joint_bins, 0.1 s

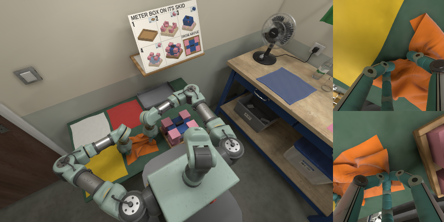R joints 87 14 -99 109 113 -97 -85, 408 -1 45, 1 0 -100, -86 -50 -1, 0, tips 0 -7 145, 8 4 145, -7 0 144. L joints 79 38 -94 119 -142 113 15, 410 184 19, 0 14 -99, 87 -50 -7, 25, tips 0 48 147, -1 6 144, -3 -7 149. Torso joints 324. Base. Camera -52 143 993, 51 -29 -81, -49 -87 0

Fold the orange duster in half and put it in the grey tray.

128 128 128 129 128 128 129 45 128 128 128 128 128 128 128 128 128 130 129 129 130 130 129 128 87 128 126 127 129 127 128 127 128 128 128 128 128 128
